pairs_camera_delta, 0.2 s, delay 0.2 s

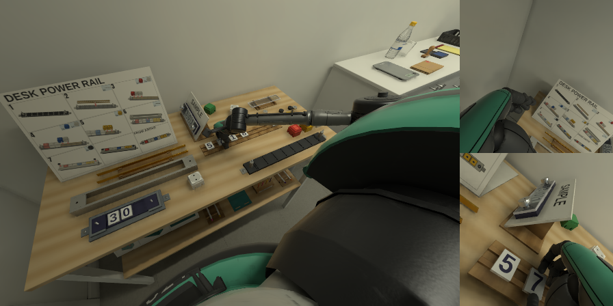R -36 -46 717, -2 63 78, -45 -70 55, 19, tips 17 23 107, 17 69 107, 6 43 69, -10 40 61, -21 39 55. L -478 -2 56, 41 -18 89, 91 12 -40, 96, tips 15 12 123, 21 -106 124, 4 -106 125, -13 -107 122, -28 -104 102. Base. Head -34 49. Camera 540, 2 -63 -78

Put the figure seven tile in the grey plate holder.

R: position x=-37 y=+7 z=-57 rotation rx=+0.5 ry=-0.4 rz=+0.4 grip=-15 thumb thumb_x=+0 thumb_y=+6 thumb_z=-2 index index_x=+1 index_y=-7 index_z=-2 middle middle_x=+0 middle_y=+0 middle_z=-4 ring ring_x=+0 ring_y=+0 ring_z=-3 little little_x=+0 little_y=+1 little_z=-2 | L: position x=+0 y=+0 z=+0
